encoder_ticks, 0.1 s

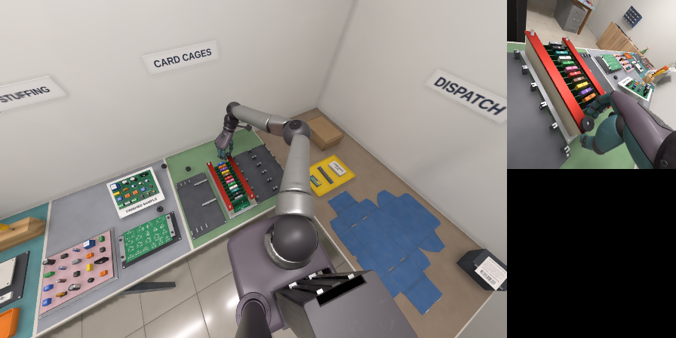R joints 29 87 72 57 -41 85 -106, 596 65 98, 0 0 -100, -60 80 0, 38, tips 15 20 124, 24 74 125, 7 73 125, -10 40 66, -21 39 60. Torso joints 806. Base. Camera 11 130 823, 51 -19 -84, -34 -94 0
2376,3034,2866,2696,1586,3020,836,38,15,20,124,24,74,125,7,73,125,-10,40,66,-21,39,60,806,0,0,2048

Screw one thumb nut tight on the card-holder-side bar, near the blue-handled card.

2363,3034,2865,2681,1583,3042,814,38,15,20,124,24,74,125,7,73,125,-10,40,67,-22,39,59,806,0,0,2048
